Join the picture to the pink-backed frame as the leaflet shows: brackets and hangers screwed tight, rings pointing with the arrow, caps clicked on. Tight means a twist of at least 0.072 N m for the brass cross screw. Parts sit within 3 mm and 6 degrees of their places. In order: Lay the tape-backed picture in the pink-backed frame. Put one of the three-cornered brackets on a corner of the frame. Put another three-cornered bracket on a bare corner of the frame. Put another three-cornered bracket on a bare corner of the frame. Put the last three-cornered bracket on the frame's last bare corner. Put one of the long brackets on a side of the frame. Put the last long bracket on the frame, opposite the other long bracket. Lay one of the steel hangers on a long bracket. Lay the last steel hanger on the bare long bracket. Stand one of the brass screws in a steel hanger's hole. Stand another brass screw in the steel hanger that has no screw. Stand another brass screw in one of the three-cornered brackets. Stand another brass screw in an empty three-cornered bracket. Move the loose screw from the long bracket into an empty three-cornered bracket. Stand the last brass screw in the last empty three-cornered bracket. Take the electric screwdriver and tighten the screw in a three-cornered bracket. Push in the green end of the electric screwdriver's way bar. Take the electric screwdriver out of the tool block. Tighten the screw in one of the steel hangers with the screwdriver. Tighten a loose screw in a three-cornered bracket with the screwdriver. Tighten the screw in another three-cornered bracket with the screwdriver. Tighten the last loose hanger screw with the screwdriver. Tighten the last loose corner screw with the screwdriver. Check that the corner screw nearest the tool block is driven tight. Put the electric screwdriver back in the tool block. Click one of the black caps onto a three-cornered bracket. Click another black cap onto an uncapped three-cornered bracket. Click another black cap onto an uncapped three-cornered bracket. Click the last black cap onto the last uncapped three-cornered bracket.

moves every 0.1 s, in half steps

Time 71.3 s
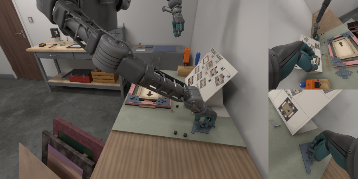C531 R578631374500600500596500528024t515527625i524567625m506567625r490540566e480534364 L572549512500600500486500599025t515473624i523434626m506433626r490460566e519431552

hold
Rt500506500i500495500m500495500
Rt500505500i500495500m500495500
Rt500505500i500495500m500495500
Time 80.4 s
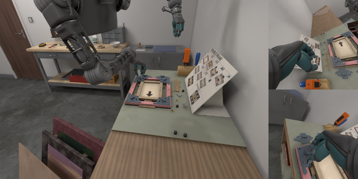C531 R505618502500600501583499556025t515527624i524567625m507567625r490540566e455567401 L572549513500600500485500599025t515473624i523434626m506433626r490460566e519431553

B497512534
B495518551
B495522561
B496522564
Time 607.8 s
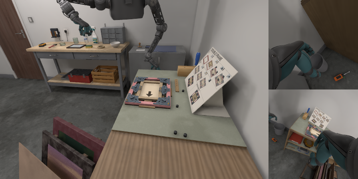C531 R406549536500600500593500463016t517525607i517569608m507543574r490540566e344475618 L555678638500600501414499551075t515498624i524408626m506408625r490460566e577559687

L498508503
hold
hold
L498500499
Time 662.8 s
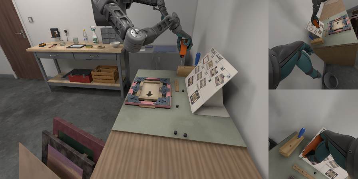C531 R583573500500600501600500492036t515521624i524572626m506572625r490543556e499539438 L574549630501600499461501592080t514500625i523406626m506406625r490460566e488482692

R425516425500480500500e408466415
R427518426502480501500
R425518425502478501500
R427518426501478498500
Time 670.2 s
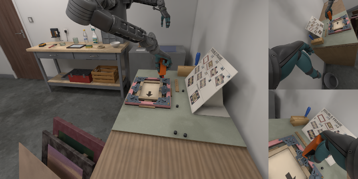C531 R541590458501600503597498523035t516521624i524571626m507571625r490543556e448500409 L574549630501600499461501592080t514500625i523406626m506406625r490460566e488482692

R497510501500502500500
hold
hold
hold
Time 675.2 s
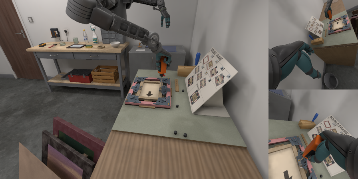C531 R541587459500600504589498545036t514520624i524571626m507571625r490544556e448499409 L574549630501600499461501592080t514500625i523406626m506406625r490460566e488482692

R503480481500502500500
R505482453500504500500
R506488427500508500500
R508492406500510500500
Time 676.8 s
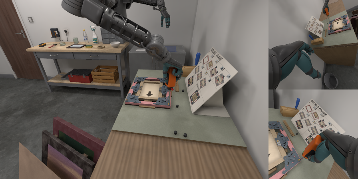C531 R545587415501600502595499530036t515520624i524571626m507571625r490544556e446493409 L574549630501600499461501592080t514500625i523406626m506406625r490460566e488482692

R501500503
R500502500503500499500
R501504498504498501500
R502506497506498502500
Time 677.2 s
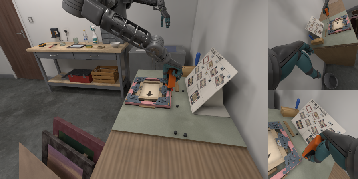C531 R545588415500600504595498530036t515520624i524571626m507571625r490544556e446494409 L574549630501600499461501592080t514500625i523406626m506406625r490460566e488482692

R503506499
R502506501
R500506500
R500506500
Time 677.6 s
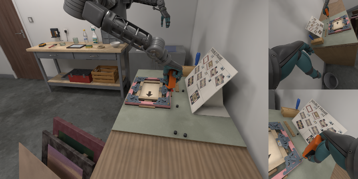C531 R546590415500600506595498531036t515520624i524571626m507571625r490544556e447495409 L574549630501600499461501592080t514500625i523406626m506406625r490460566e488482692

R500506500t505535489m498483494
R500498500
hold
hold
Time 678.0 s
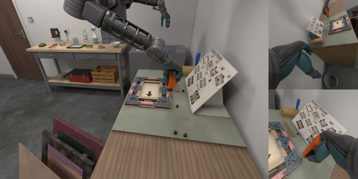C531 R546590415500600506595498531036t516520625i523571626m505571625r490544556e447495409 L574549630501600499461501592080t514500625i523406626m506406625r490460566e488482692

R500498500
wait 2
R500500500
R501504498502502501500
R501510498
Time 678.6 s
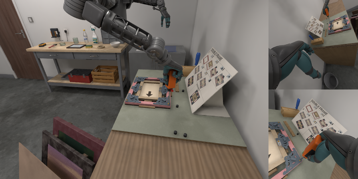C531 R546590415500600506595498530036t516520625i523571626m505571625r490544556e447496409 L574549630501600499461501592080t514500625i523406626m506406625r490460566e488482692

R500512500
R498512503
R497512505500500500500t502535489m500484494
hold
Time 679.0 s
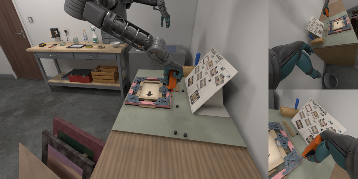C531 R546590414500600506596498529036t516520624i523571626m506571625r490544556e447496409 L574549630501600499461501592080t514500625i523406626m506406625r490460566e488482692

R494512505500502500500
hold
hold
hold
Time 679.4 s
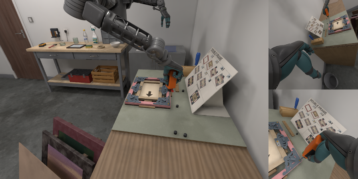C531 R546590415500600506596498529036t515520624i523571626m506571625r490544556e447496409 L574549630501600499461501592080t514500625i523406626m506406625r490460566e488482692

hold
R499510502502502501500
hold
R498512503
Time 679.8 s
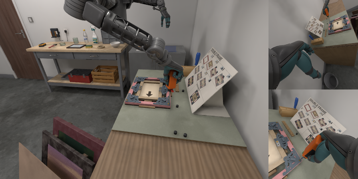C531 R546590414500600506596498528036t515520624i523571626m506571625r490544556e447496409 L574549630501600499461501592080t514500625i523406626m506406625r490460566e488482692

hold
hold
R497510505500502500500
hold
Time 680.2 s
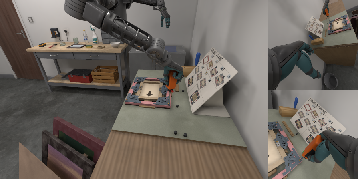C531 R546590414500600506596498527036t515520624i523571626m506571625r490544556e447496409 L574549630501600499461501592080t514500625i523406626m506406625r490460566e488482692

hold
hold
R496512502
R496512502500502500500
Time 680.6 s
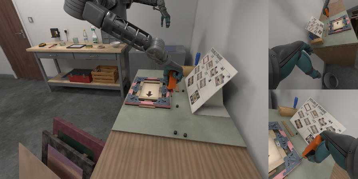C531 R546590414500600506596498527036t515520624i523571626m506571625r490544556e447496409 L574549630501600499461501592080t514500625i523406626m506406625r490460566e488482692

hold
R497510505
hold
R497512505
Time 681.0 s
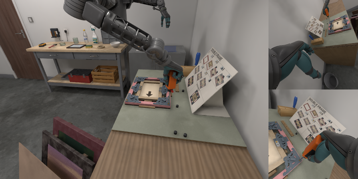C531 R546590415500600506597498526036t515520624i523571626m506571625r490544556e447496409 L574549630501600499461501592080t514500625i523406626m506406625r490460566e488482692

R499512502502502501500
hold
hold
hold
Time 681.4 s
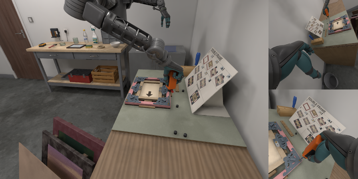C531 R546591414500600506597498525036t515520624i523571626m506571625r490544556e447496409 L574549630501600499461501592080t514500625i523406626m506406625r490460566e488482692

R495510504500502500500
hold
R497510505
R498512503
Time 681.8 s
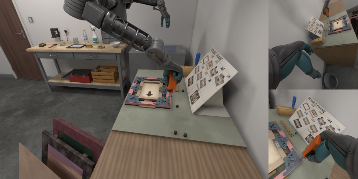C531 R546591414500600506597498524036t515520624i523571626m506571625r490544556e447496409 L574549630501600499461501592080t514500625i523406626m506406625r490460566e488482692

hold
R497510505500502500500
hold
R497512505
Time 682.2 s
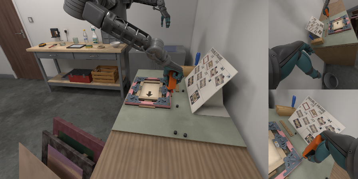C531 R546591415500600506597498523036t515520624i523571626m506571625r490544556e447496409 L574549630501600499461501592080t514500625i523406626m506406625r490460566e488482692

hold
hold
R498510503502502501500
hold
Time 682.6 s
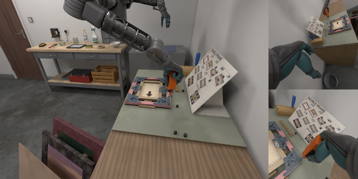C531 R546591414500600506597499522036t515520624i523571626m506571625r490544556e447496409 L574549630501600499461501592080t514500625i523406626m506406625r490460566e488482692

hold
R498512503
R496512502500502500500
R496510502t509534489m499482494
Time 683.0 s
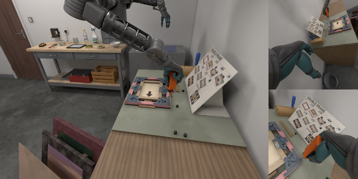C531 R546591415500600507597498522035t510521624i524570625m507572625r490544556e447496409 L574549630501600499461501592080t514500625i523406626m506406625r490460566e488482692

R499500502500500500500
hold
Rt512534489i498484495m498481493
R501500498
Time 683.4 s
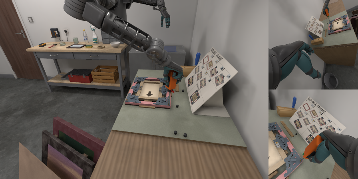C531 R546591415500600507597498524035t509521624i524570625m507573626r490544556e447496409 L574549630501600499461501592080t514500625i523406626m506406625r490460566e488482692

Rt514535489
hold
hold
hold
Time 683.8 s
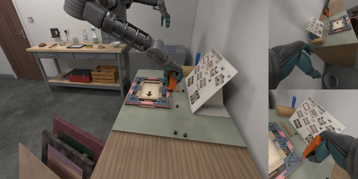C531 R546591415500600507597498523036t513520624i524570625m506572625r490544556e447496409 L574549630501600499461501592080t514500625i523406626m506406625r490460566e488482692

hold
hold
hold
Rt511535488i497482495
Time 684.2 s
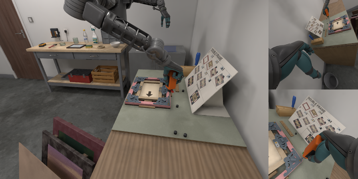C531 R546591415500600506597499523036t514520624i524571625m506572625r490544556e447496409 L574549630501600499461501592080t514500625i523406626m506406625r490460566e488482692

R500500500500496500500
R500500500500488500500
R502500501500482500500
R503500499502478501500
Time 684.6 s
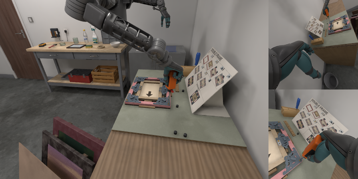C531 R546591415499600506594499533036t517520625i523571626m506571625r490544556e448497409 L574549630501600499461501592080t514500625i523406626m506406625r490460566e488482692

R502500501502478501500
R501500503500478500500t505535488m500485494
R501500503500482500500
Rt501535488i499481494m500486495
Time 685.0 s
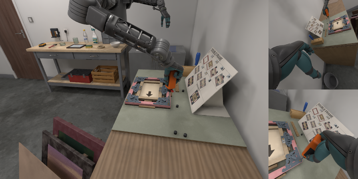C531 R546591415498600506589499546035t521520624i523571626m506569625r490544556e450500409 L574549630501600499461501592080t514500625i523406626m506406625r490460566e488482692

hold
Rt499535488
hold
R500498500
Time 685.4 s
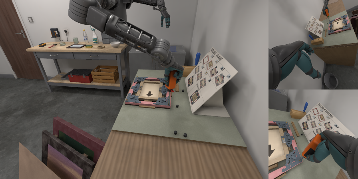C531 R546591415498600506589499546035t520520624i524571625m506570625r490544556e450500409 L574549630501600499461501592080t514500625i523406626m506406625r490460566e488482692

R500496500t499535489
R501494498
R501492498
hold
